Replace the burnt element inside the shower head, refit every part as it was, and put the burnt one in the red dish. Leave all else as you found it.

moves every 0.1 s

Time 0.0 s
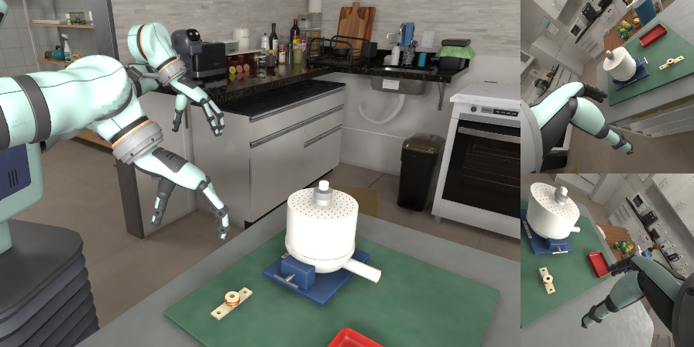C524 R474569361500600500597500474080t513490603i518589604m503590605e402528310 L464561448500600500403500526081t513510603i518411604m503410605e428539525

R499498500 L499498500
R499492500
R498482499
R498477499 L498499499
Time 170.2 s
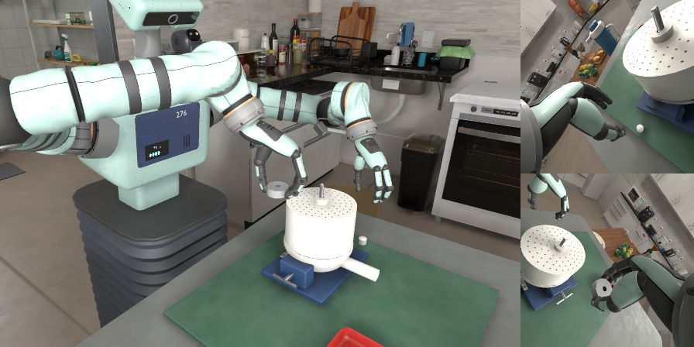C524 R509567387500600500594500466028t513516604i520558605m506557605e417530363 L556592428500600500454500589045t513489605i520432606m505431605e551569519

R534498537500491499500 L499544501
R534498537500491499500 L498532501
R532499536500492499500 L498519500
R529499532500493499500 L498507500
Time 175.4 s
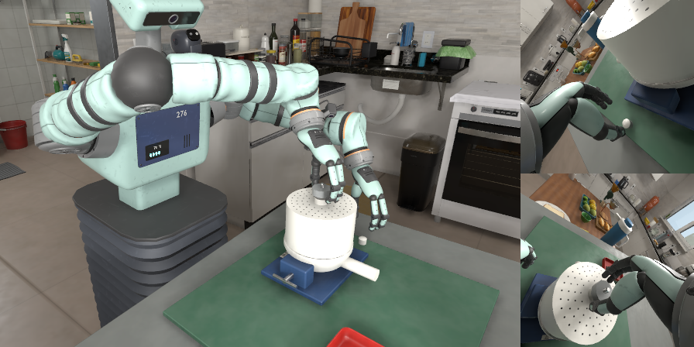C524 R529578406500600500536500407046t512509604i521568605m506568605e455524391 L556606427500600500454500589045t513489605i520432606m505431605e549578521

R518500492e511512507
R517499486e507510504
R510499480t501504500
R498499478t499506500i499500500
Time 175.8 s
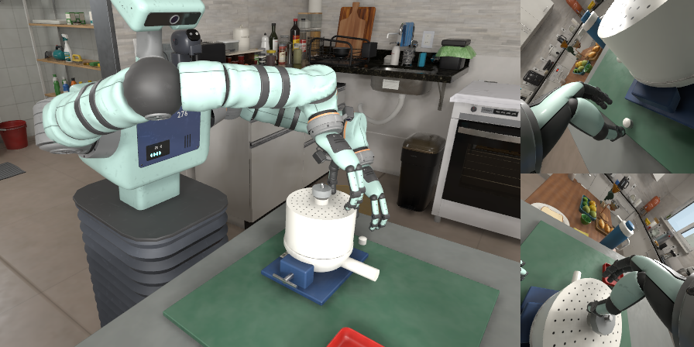C524 R536578400500600500536500407049t515507605i521569605m506569605e458528392 L557606428500600500454500589045t513489605i520432606m505431605e549579521

R486499480t498506500
R477498489t496504500
R473498501t494500499
R479498514500499500500t495496500
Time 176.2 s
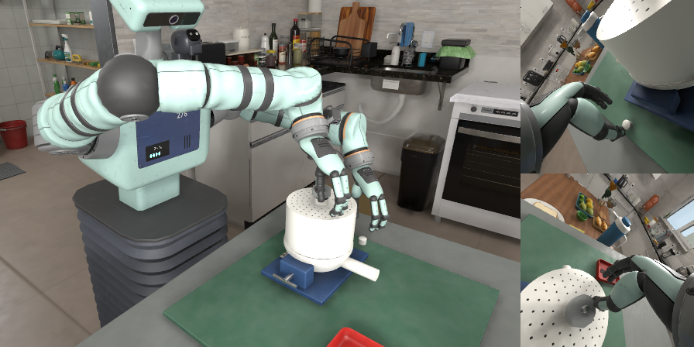C524 R528578396500600500536500407039t512517604i520569605m506569605e452526386 L556606427500600500454500589045t513489605i520432606m505431605e549578521

R489499522t497493500
R501499523t500492500
R511499519t502493500
R517499510t505495500
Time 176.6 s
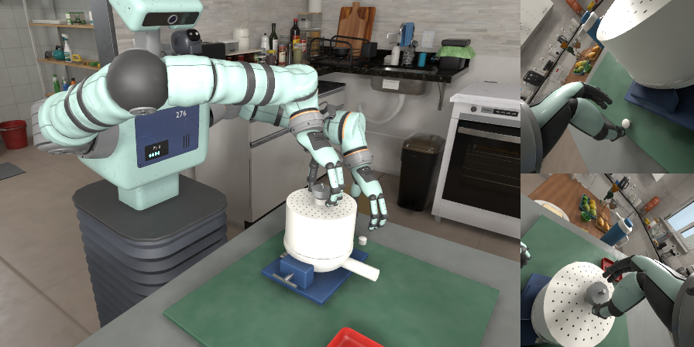C524 R529578405500600500537500407050t507506604i520569605m506569605e454525389 L556606428500600500454500589045t513489605i520432606m505431605e549579521

R520499500t507499501
R517499489t507503501
R509499481t504505501
R497498478t501507500
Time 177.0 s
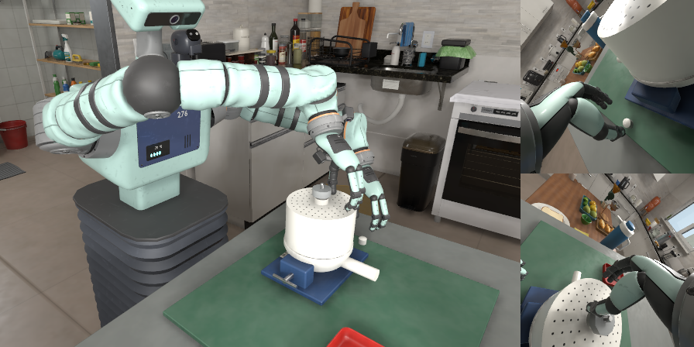C524 R536579399500600500537500407050t516506605i520569605m506569605e458527392 L557606428500600500454500589045t513489605i520432606m505431605e549579521

R486498481t499506500e490503484
R477498490t497505500e486500482
R474499501t495501500e487497486
R479499514t494497500e495496496
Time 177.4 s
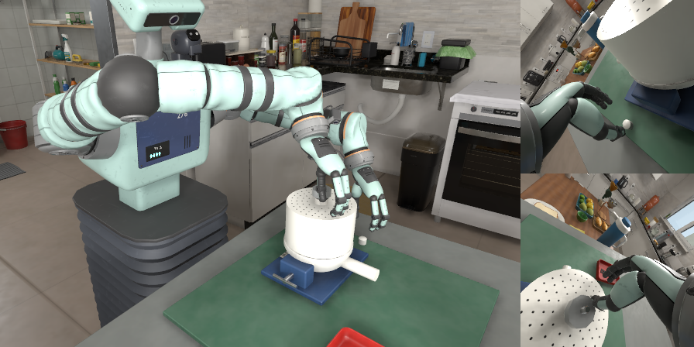C524 R529578395500600500536500407039t515517604i520569605m506569605e452526386 L556606427500600500454500589045t513489605i520432606m505431605e549578521

R488499522t496493500e502497504
R501498524t499491500e509501510
R511499520t501492500e514503515
R518499511t505495501e515505516
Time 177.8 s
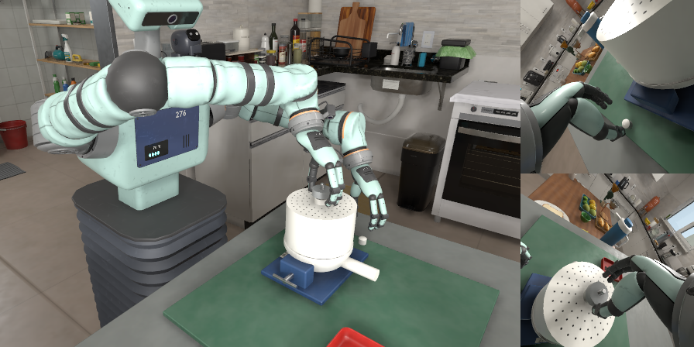C524 R529578405500600500537500407050t507506604i520569605m506569605e454526389 L556606428500600500454500589045t513489605i520432606m505431605e549578521

R520499501t507499501
R516499489t507503501
R509499480t505506500
R497499478t502506500
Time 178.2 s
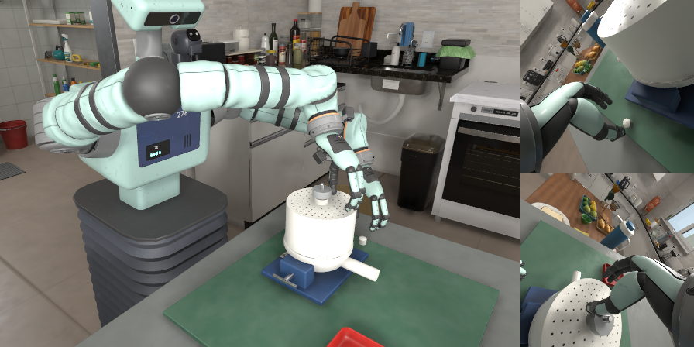C524 R536579399499600500537500407049t517507605i520569605m506569605e458528392 L557606428500600500454500589045t513489605i520432606m505431605e549578521

R486498481t499506500
R477498491t496503500
R474498502t494500500
R479499514t494496500
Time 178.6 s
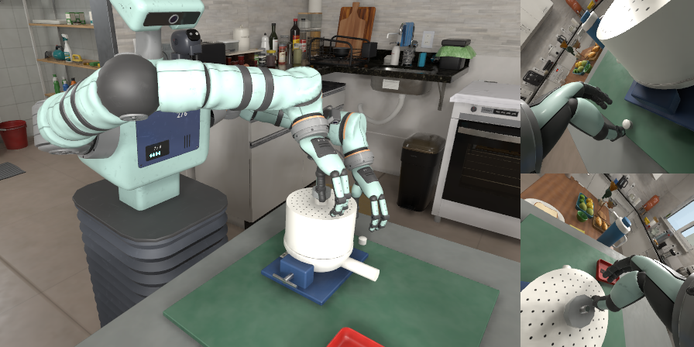C524 R528578396500600500536500407039t514517604i520569605m506569605e452526386 L556606427500600500454500589045t513489605i520432606m505431605e549578521

R488499522t496493500
R501499524t499491500
R510499520t501492500
R508498512
